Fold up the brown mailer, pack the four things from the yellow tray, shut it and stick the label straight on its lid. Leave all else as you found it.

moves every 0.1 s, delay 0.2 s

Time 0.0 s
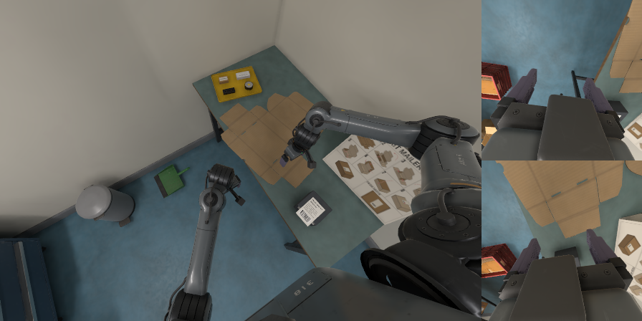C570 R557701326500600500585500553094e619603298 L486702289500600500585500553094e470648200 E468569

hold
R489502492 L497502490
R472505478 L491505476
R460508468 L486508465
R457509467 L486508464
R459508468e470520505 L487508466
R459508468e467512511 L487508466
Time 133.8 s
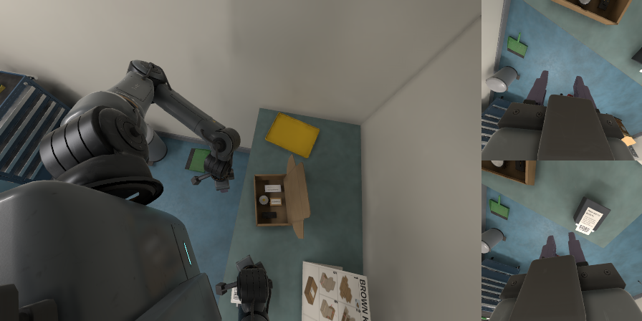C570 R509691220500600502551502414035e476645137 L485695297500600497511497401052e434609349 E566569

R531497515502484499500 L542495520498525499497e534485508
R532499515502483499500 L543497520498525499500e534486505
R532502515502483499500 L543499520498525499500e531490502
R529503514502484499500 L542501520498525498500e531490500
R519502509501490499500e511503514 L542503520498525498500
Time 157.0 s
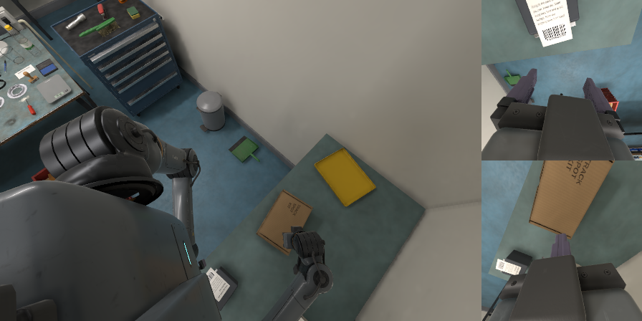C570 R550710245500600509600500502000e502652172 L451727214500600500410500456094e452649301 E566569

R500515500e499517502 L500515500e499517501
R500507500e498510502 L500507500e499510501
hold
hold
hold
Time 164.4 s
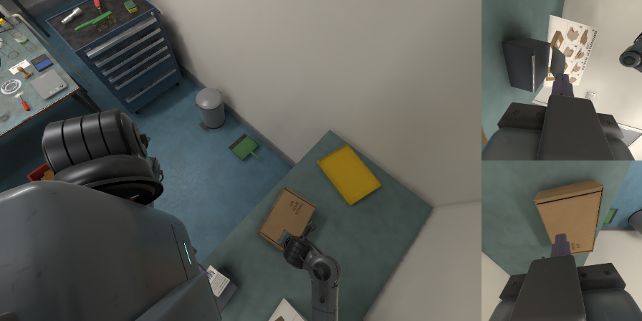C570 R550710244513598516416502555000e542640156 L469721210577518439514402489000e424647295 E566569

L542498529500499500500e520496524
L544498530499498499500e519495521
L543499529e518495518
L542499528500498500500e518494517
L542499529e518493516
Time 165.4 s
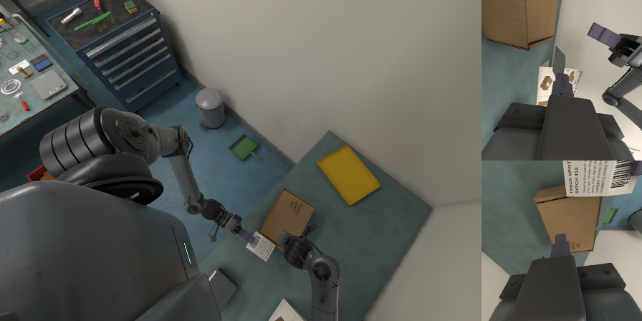C570 R550710244514598516416502555000e542640156 L516718242581517444514401490000e446641318 E566569

L542501529500498500500
L542503528500498500500
L539505527
L524503516
hold
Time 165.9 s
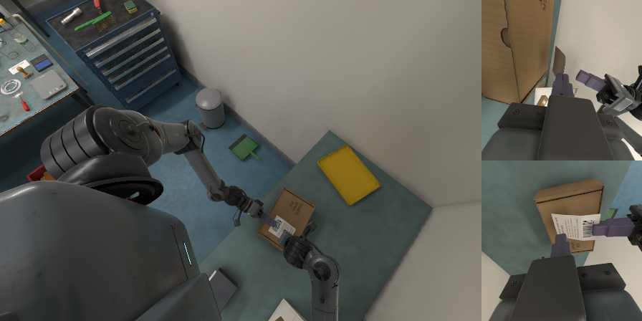C570 R550710244514598516416502555000e542640156 L540719258583517447514401491000e455640320 E566569

hold
hold
hold
hold
hold
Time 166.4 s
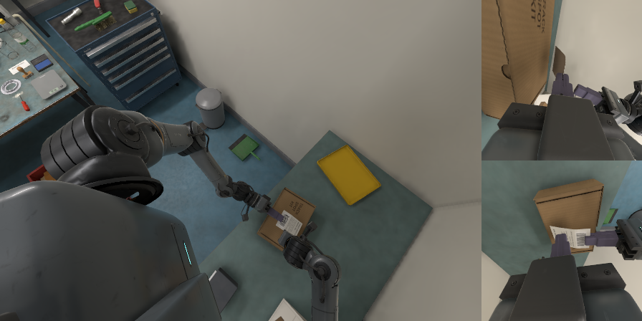C570 R550710244513598516416502555000e542640156 L546720263583517447514401491000e458640319 E566569

L499500500
hold
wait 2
L503500505
L506500509500501500500
L505500507
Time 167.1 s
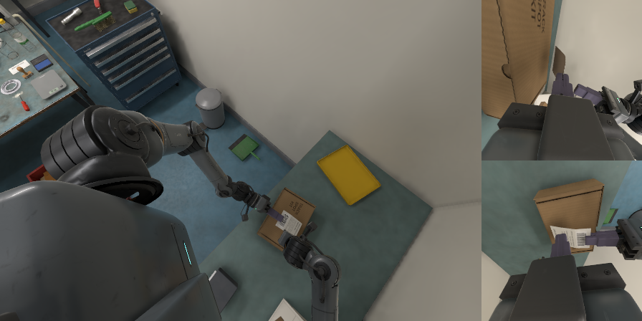C570 R550710244513598516416502555000e542640156 L546720263583517447514401491000e458640319 E566569

hold
hold
hold
R506507519 L498512499
R511515537 L496523498
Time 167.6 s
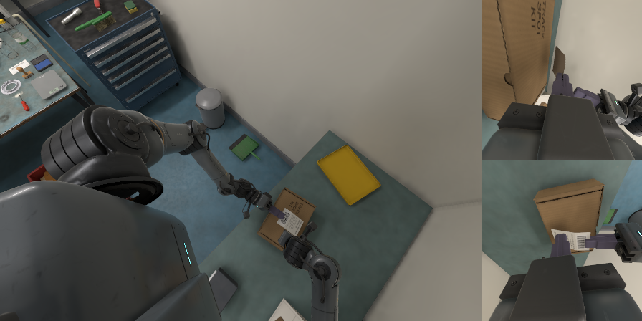C570 R550710244513598516416502555000e542640156 L547720265583517446514401491000e459640320 E566569

R511521540 L494521499501501502500
R508527532 L494515502503501504500
R503531523500500500500 L496511504504500505500e504497504
R500532515 L497508502503500505514e505496506
R499520506 L499504500502500503500e503498505
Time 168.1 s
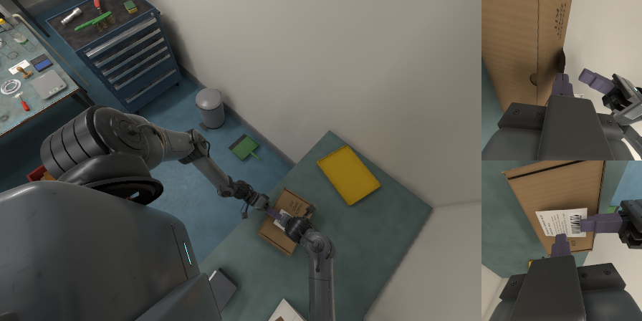C570 R554721260513598516417502555000e545639171 L545729265581521446518402488000e459643313 E566569

R500506501
hold
R500502500
R500511500
R500519500
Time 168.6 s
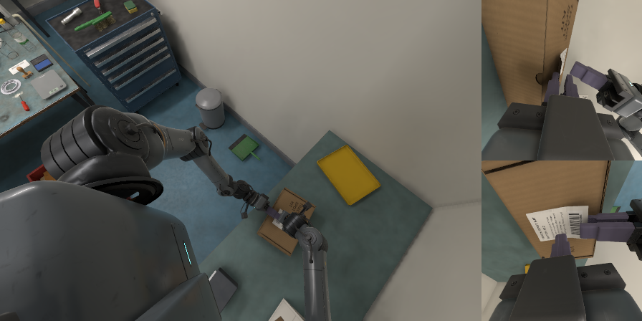C570 R554728263513598516417502555000e544638176 L544731265580526447521403486014e460642315 E566569

R500519499
R500514500 L498500502
R500508500 L488497508
L475493517
L467490523
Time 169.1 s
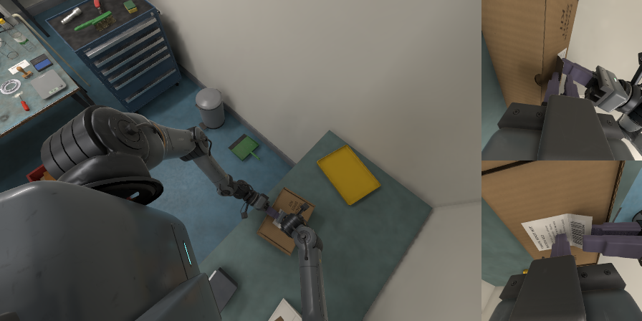C570 R554735263513598516416502555000e543638179 L544731266580526446521403486014e460642315 E566569

R500504499500500499540 L469489521500500500540
R500504499500500499540 L480493513500500500540
R500504499500500500540 L493497505500500499540
R500504499500500500540 L500499500499500499540
R501504499500500500540 L501500500500500500540
